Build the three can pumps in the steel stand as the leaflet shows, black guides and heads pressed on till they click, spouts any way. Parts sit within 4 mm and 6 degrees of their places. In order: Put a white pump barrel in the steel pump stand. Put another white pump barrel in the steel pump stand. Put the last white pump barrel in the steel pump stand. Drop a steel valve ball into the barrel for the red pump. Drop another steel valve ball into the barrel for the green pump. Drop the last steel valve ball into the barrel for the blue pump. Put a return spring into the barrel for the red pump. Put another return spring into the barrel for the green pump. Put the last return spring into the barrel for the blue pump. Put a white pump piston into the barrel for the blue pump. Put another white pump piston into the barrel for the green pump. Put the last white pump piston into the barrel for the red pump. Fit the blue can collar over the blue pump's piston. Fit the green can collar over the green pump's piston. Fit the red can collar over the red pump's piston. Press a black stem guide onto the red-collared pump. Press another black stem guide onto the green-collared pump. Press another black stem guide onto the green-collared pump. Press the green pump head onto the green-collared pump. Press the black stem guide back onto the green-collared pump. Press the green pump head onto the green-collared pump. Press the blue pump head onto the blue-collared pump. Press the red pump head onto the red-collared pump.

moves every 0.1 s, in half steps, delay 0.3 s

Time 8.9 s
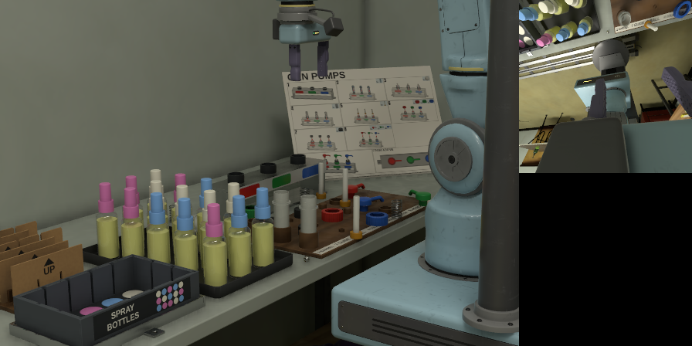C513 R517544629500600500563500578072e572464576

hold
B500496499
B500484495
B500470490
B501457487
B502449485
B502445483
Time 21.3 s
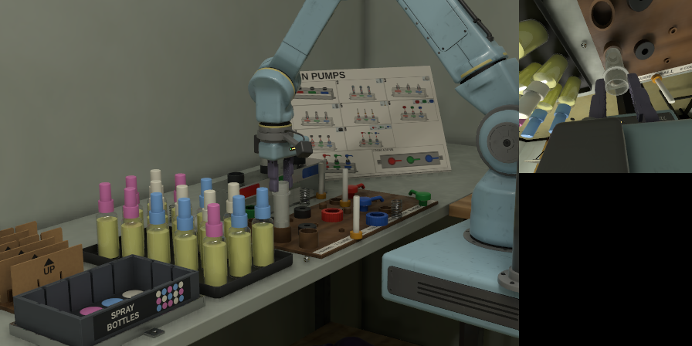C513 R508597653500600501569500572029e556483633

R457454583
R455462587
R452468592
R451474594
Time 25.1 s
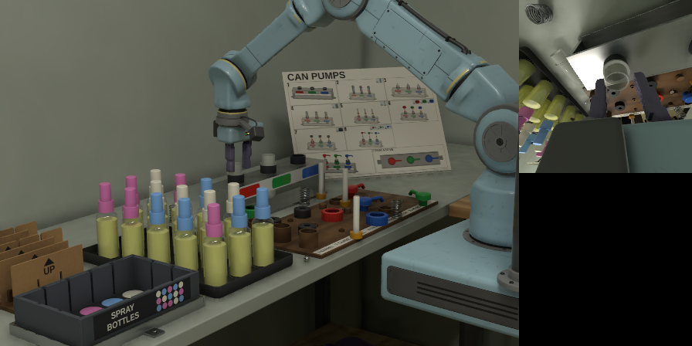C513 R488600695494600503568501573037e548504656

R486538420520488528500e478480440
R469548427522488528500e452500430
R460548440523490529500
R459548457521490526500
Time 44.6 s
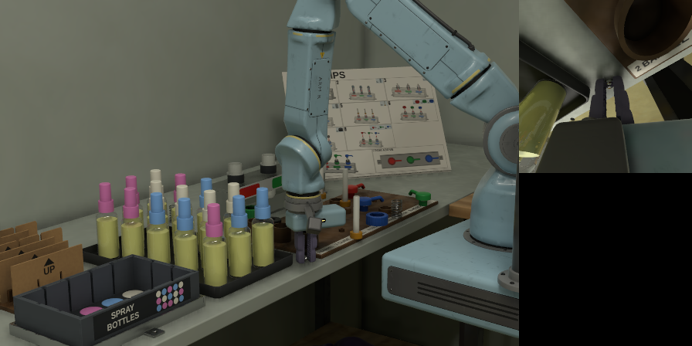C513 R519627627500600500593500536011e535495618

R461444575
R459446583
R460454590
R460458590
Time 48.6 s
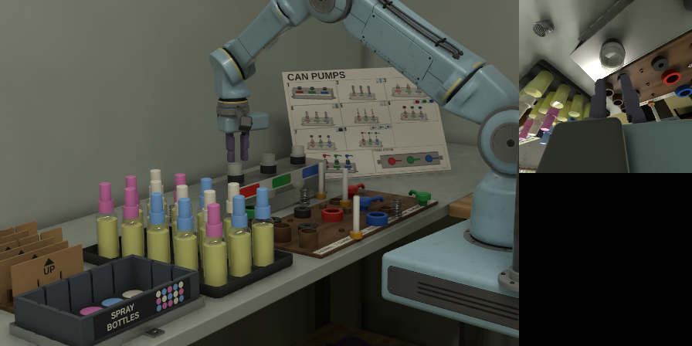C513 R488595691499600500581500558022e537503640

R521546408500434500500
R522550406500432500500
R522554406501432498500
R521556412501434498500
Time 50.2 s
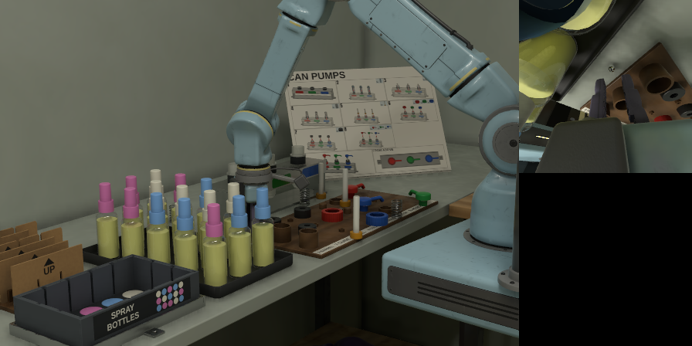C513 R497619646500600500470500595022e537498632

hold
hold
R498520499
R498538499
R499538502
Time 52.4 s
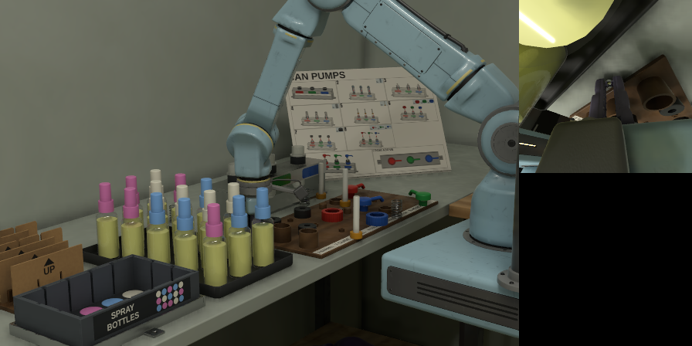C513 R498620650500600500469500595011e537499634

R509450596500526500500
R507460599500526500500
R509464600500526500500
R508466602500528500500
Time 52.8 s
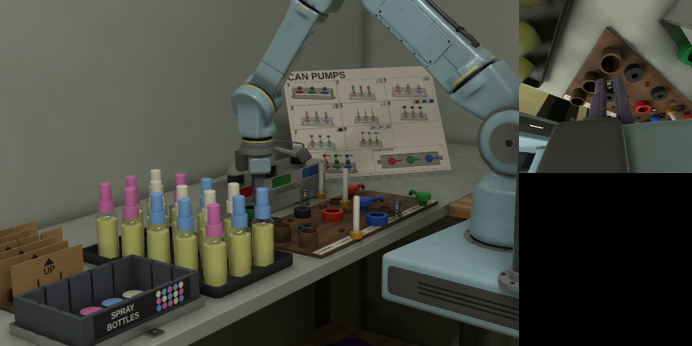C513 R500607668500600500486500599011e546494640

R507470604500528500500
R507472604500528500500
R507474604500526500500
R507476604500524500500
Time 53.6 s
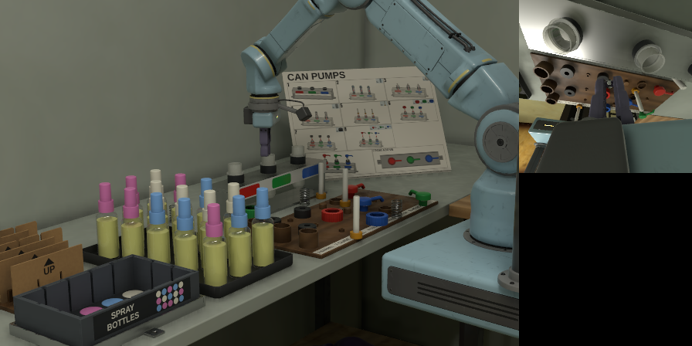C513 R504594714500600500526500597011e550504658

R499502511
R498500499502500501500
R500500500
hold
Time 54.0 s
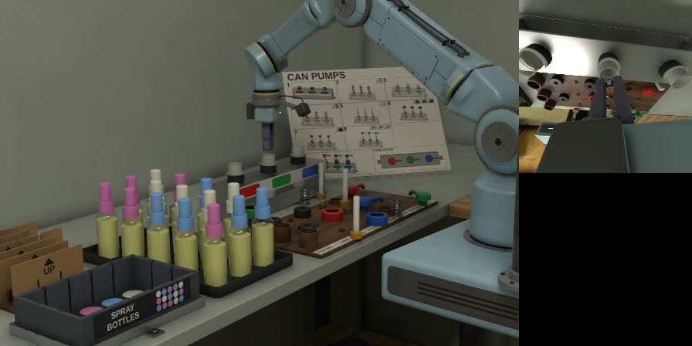C513 R505595723500600499533500594011e550511664

hold
R500510500
R500518500
R500514500
hold
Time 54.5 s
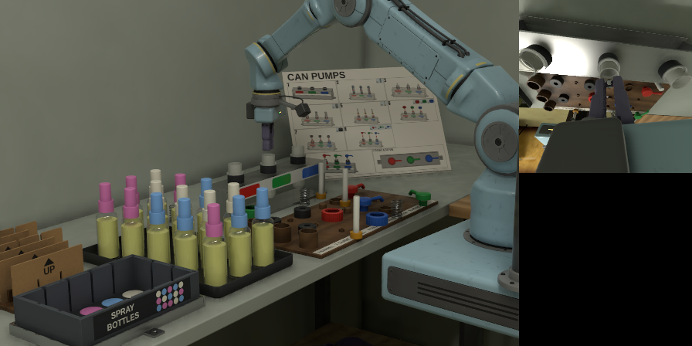C513 R505595723500600500533500594011e550511664

hold
hold
R500500500500500500508
hold
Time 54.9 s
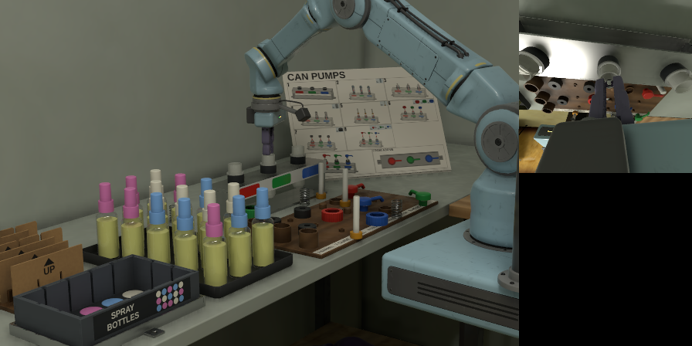C513 R505597723500600500533500594011e550511664

hold
hold
hold
hold
hold
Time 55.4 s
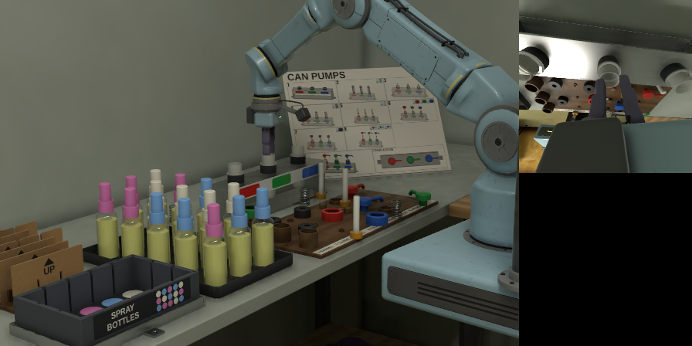C513 R505597723500600500533500594019e550511664

hold
hold
hold
hold
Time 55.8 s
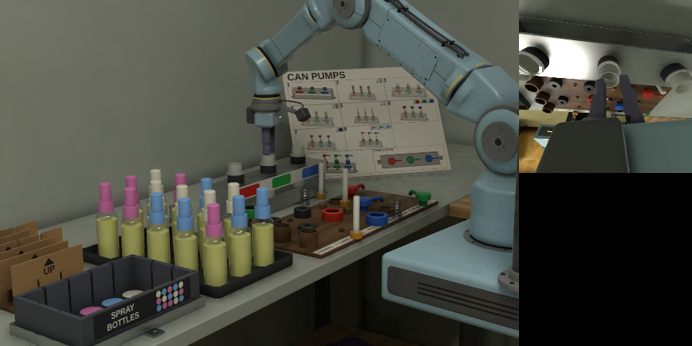C513 R505597723500600500533500594019e550511664

hold
hold
R523490485501492498500
R548484470499484497503
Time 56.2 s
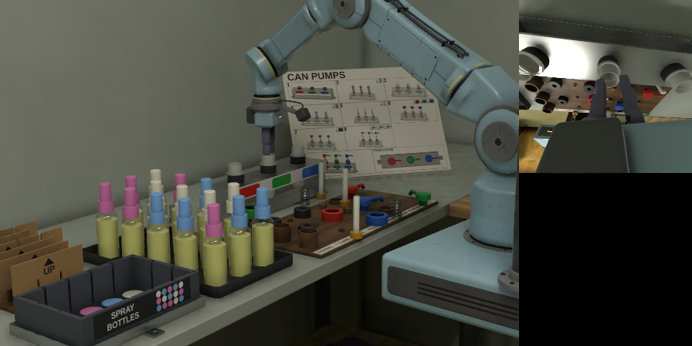C513 R505597723500600500533500594019e550511664

R569498458500478496500
R582528456501474494500
R586544453501470494500
R584552452499470493500
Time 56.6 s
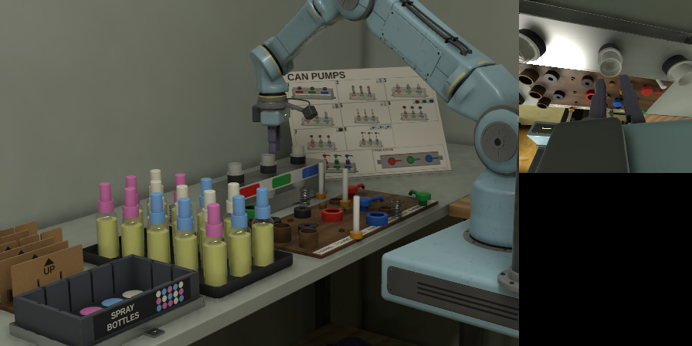C513 R512595719501600500525499597022e555503661

R580558455499470493500
R577560457499470493500
R568560462499474493500
R553558468498480495500
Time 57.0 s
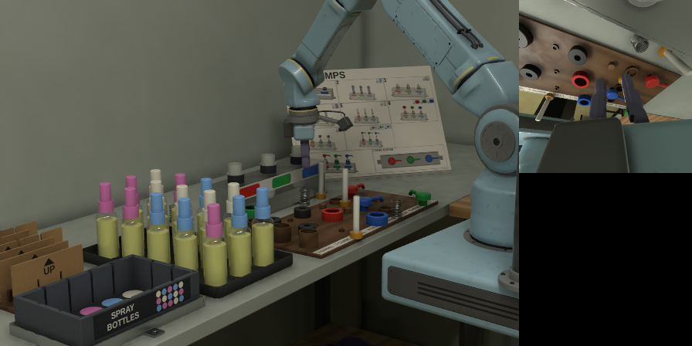C513 R530605708506600501503499600022e561497660

R531536482499488497500
R512512495
hold
hold
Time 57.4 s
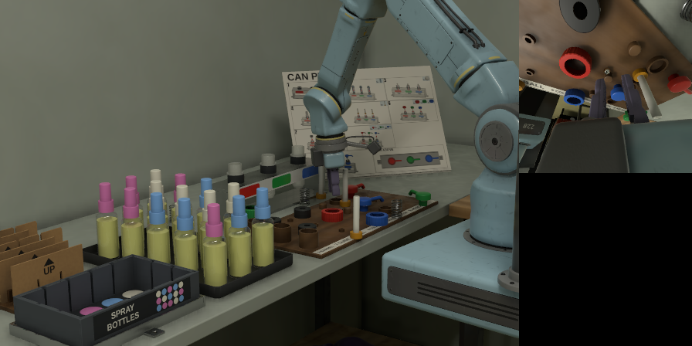C513 R543618700510600501485500599022e562498662

R498518499
R497534496
R496536498
R498524504501502498488
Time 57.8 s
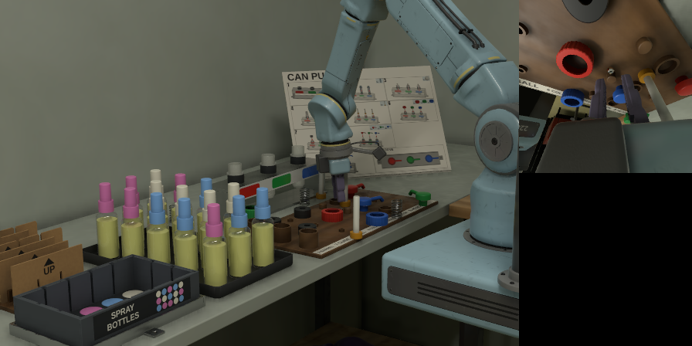C513 R544619700510600502484500599022e562499663

R500512504
R498504504500500500500
R499500502499500502497
R500500500500500500500
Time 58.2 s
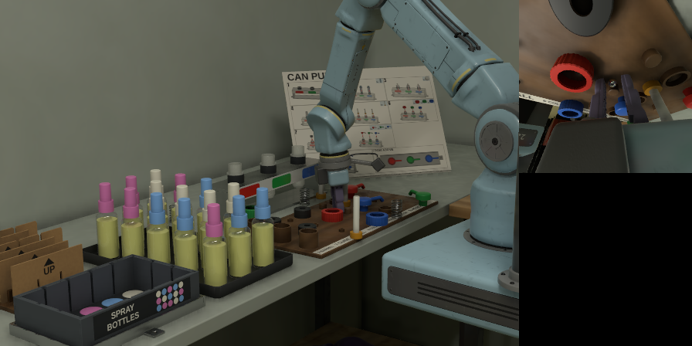C513 R543625700511599502485500599013e559503665

hold
R500500500
R499494502
R499470502
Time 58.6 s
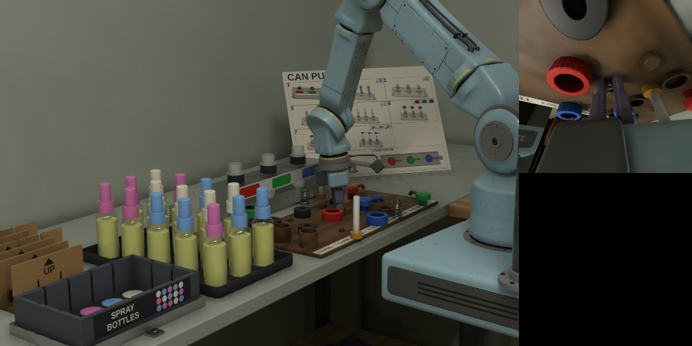C513 R543625700511599502485500599011e559503665

R497444505499502502500
R484432532501508503500e517472484
R469432563501516503500e510488494
R459436578500522504500e507502508
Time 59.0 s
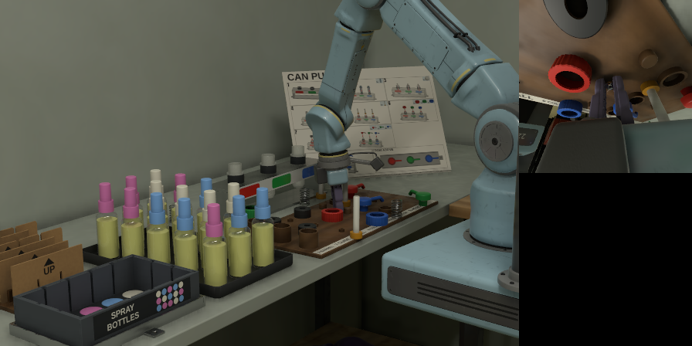C513 R543621700510599502485500599011e562499663

R461440583501528507500e505514518
R459446583501530507500e498522521
R458450586501530507500e491534527
R457454588501528507500
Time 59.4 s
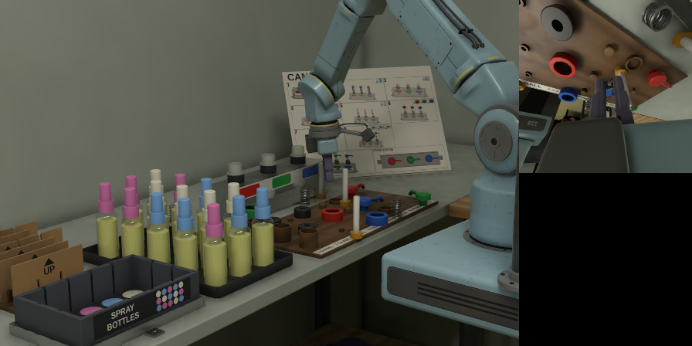C513 R537606714508600501499499600011e563499664

R456464590499528506500
R459480584499524506500
R464496574500518504500
R479502543501510503500
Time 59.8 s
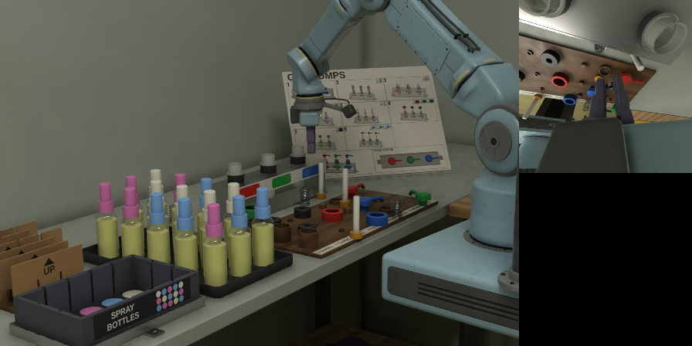C513 R528595733503600500521499598011e561509671

hold
hold
R500500500
hold
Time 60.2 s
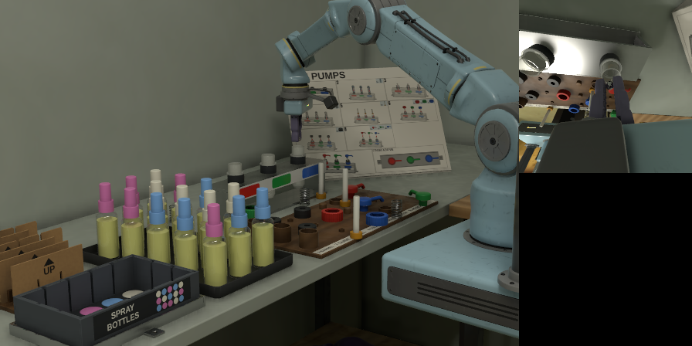C513 R522594746500600500533500595011e559520677

R500506500
R500512500
R500514500
R500512500
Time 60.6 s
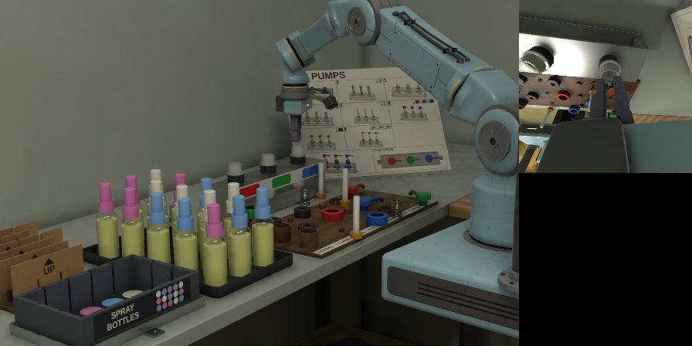C513 R522594746500600500532500595011e559520677

hold
hold
R500498500500502500500
hold
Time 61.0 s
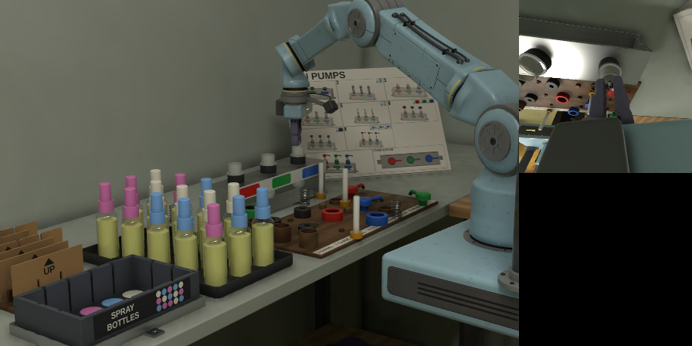C513 R522597746500600500532500595011e558521677

hold
R500500500500500500508
hold
hold
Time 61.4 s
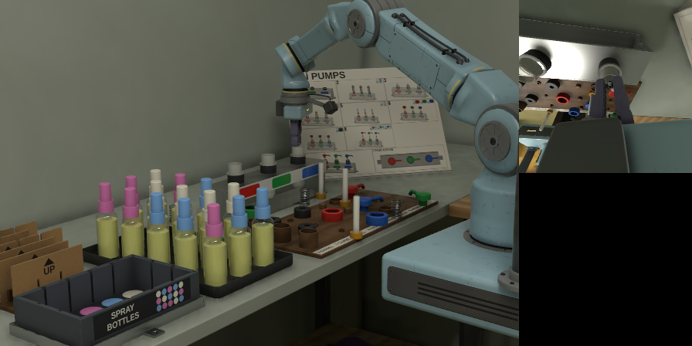C513 R522597746500600500533500594011e558521677

hold
hold
hold
hold
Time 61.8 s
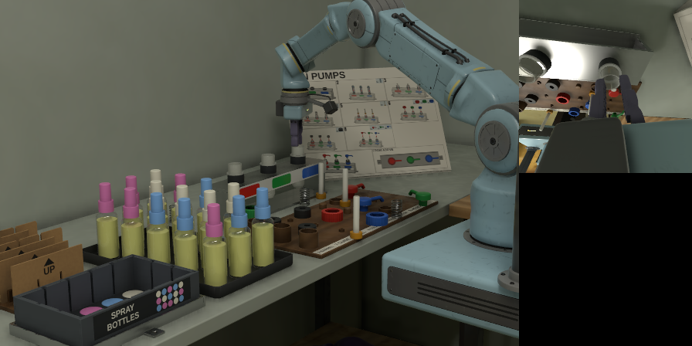C513 R522597746500600500533500594019e558521677

hold
hold
hold
hold
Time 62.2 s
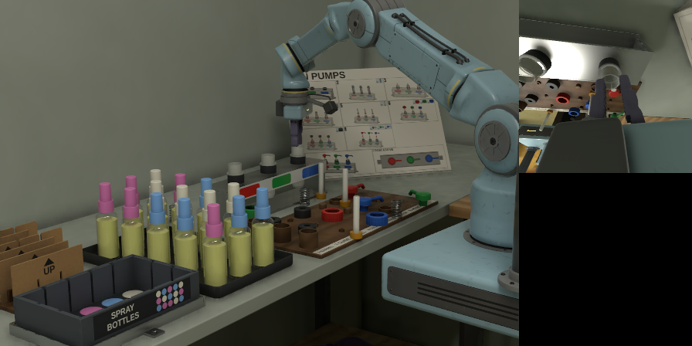C513 R522597746500600500533500594019e558521677

R499492497
R501482494500500500512
R517484479
R536492462
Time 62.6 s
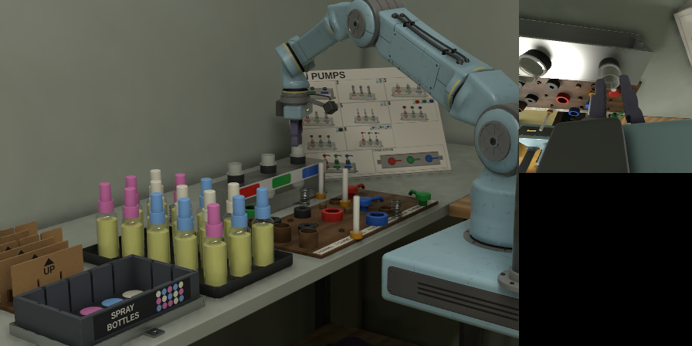C513 R522597746500600500533500594019e558521677

R551500447
R560506436
R567512428
R571514423
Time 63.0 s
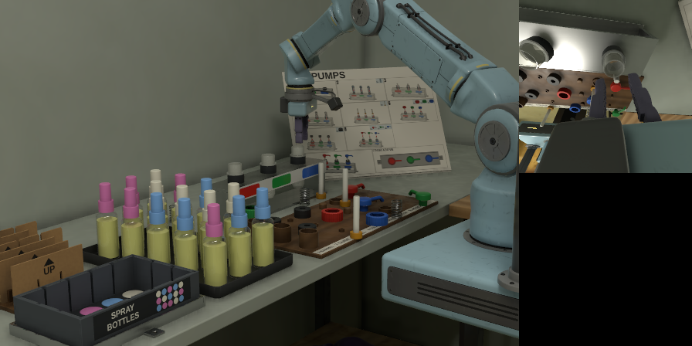C513 R527594740500600500533500594031e562509672

R572518422
R572522422
R572524422
R572524422
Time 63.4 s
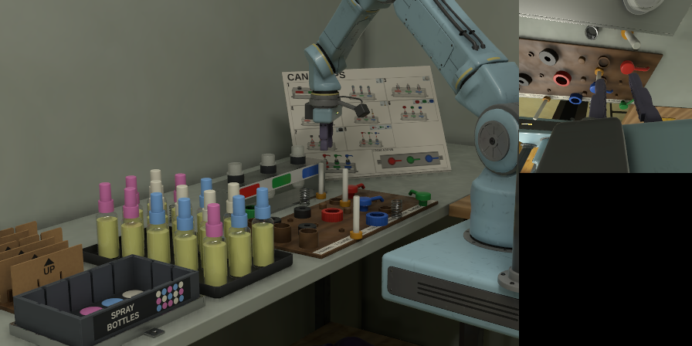C513 R541597724500600500533500594031e570495664

R570526425
R567528428
R560530432
R554530440
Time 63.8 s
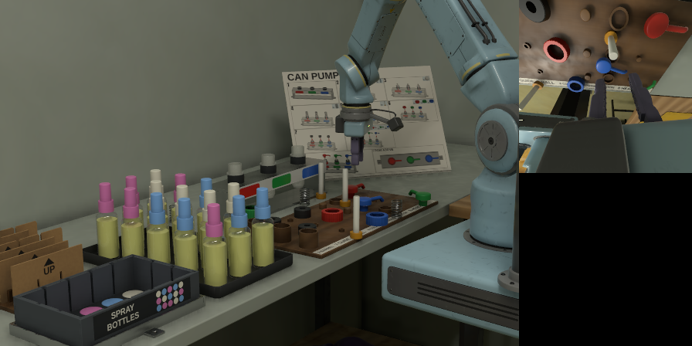C513 R557602706500600500533500594031e577487658

R542530456
R528526469
R515516483
R504506495
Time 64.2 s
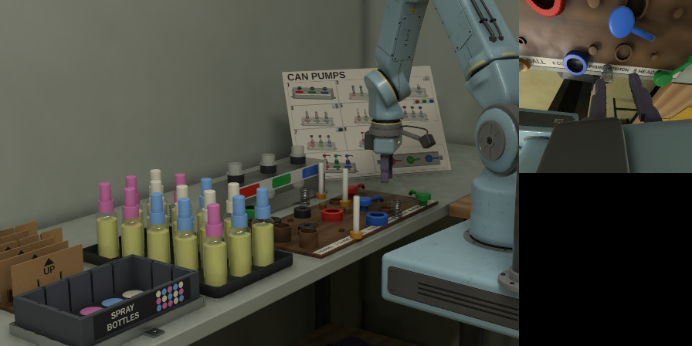C513 R569609692500600500533500594031e582485657

hold
hold
R498520499
R496538498
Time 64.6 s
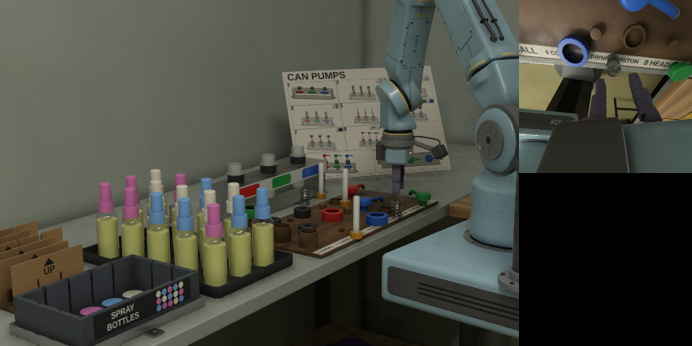C513 R572612689500600500533500594031e583485658

R497540501
R501530503500500500488
R501516503
R499504502
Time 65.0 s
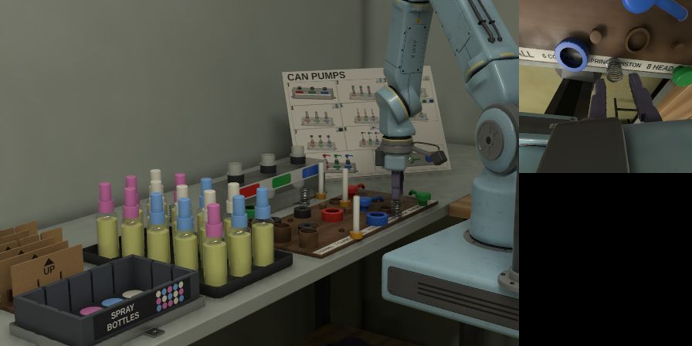C513 R571617689500600500533500594031e581490662

hold
hold
R500500500500500500495
hold
